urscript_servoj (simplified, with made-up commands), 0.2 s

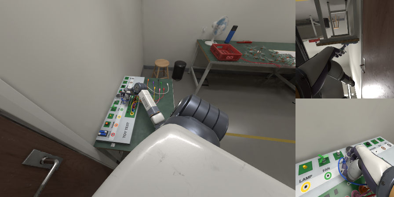R joints 11 13 27 90 39 -71 -2, 564 -376 811, 17 48 -86, 96 -29 3, 1, tips 18 35 106, 19 56 109, 7 45 63, -10 43 56, -22 42 51. L joints -41 13 11 53 144 -107 56, 92 277 736, 68 -20 70, -24 85 47, 96, tips 15 12 123, 21 -106 124, 4 -106 125, -13 -107 122, -28 -104 102. Torso joints 721. Base. Head -55 48. Camera 95 -64 1430, 38 -54 -75, -82 -57 0
right: servoj([0.1907, 0.2184, 0.4694, 1.5773, 0.6874, -1.2330, -0.0270])
right: rq_move(253)
right: set_thumb([0.018, 0.035, 0.106])
right: set_index([0.019, 0.056, 0.109])
right: set_middle([0.007, 0.045, 0.063])
right: set_ring([-0.010, 0.043, 0.056])
right: set_little([-0.022, 0.042, 0.051])
left: servoj([-0.7131, 0.2247, 0.1969, 0.9270, 2.5140, -1.8622, 0.9831])
left: rq_move(0)
left: set_thumb([0.015, 0.012, 0.123])
left: set_index([0.021, -0.106, 0.124])
left: set_middle([0.004, -0.106, 0.125])
left: set_ring([-0.013, -0.107, 0.122])
left: set_little([-0.028, -0.104, 0.102])
set_torso([0.721])
set_base([0.000, 0.000, 0.0000])
set_head([-0.9605, 0.8436])

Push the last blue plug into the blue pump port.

right: servoj([0.1905, 0.2185, 0.4693, 1.5782, 0.6868, -1.2325, -0.0272])
right: rq_move(255)
right: set_thumb([0.018, 0.039, 0.104])
right: set_index([0.020, 0.050, 0.105])
right: set_ring([-0.011, 0.043, 0.056])
set_base([0.000, 0.000, -0.0001])
set_head([-0.9579, 0.8430])
